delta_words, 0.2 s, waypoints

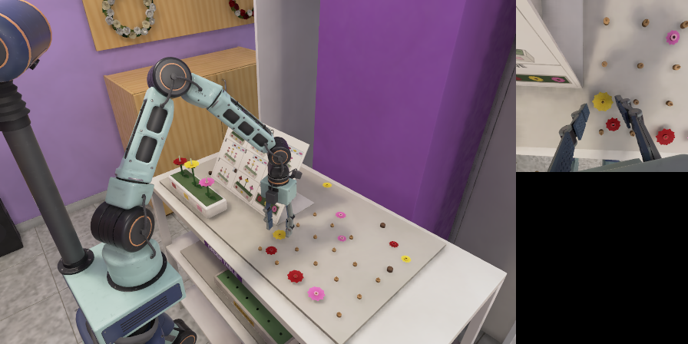R 36 760 872, 0 100 0, 84 0 -54, 60. Base. Camera 819, -2 53 85, 100 4 0

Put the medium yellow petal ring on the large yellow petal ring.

R right 2 down 13 tipaway 0 B500500500
